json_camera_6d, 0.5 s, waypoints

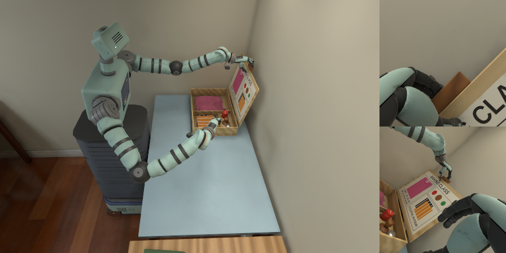R 130 7 1109, 29 24 93, 44 -90 9, 48, tips 12 9 104, 18 69 105, 4 69 106. L 363 -356 1345, 56 57 60, -83 43 36, 31, tips 13 -18 104, 18 -61 105, 4 -61 105. Base. Camera 1042, 2 -72 -70
{"right": {"position": [0.130, 0.007, 1.109], "rotation": [-0.852, -0.376, 0.364, 0.436, -0.895, 0.093], "gripper": 0.048, "thumb": [0.012, 0.009, 0.104], "index": [0.018, 0.069, 0.105], "middle": [0.004, 0.069, 0.106]}, "left": {"position": [0.363, -0.356, 1.345], "rotation": [0.058, 0.697, -0.715, -0.828, 0.434, 0.356], "gripper": 0.031, "thumb": [0.013, -0.018, 0.104], "index": [0.018, -0.061, 0.105], "middle": [0.004, -0.061, 0.105]}, "base": [0.000, 0.000, 0.000]}

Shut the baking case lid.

{"right": {"position": [0.130, 0.007, 1.109], "rotation": [-0.852, -0.376, 0.365, 0.435, -0.895, 0.093], "gripper": 0.048, "thumb": [0.013, 0.009, 0.104], "index": [0.018, 0.069, 0.105], "middle": [0.004, 0.069, 0.106]}, "left": {"position": [0.350, -0.358, 1.342], "rotation": [0.057, 0.697, -0.715, -0.828, 0.433, 0.357], "gripper": 0.029, "thumb": [0.013, -0.019, 0.104], "index": [0.018, -0.060, 0.106], "middle": [0.004, -0.060, 0.105]}, "base": [0.000, 0.000, 0.000]}
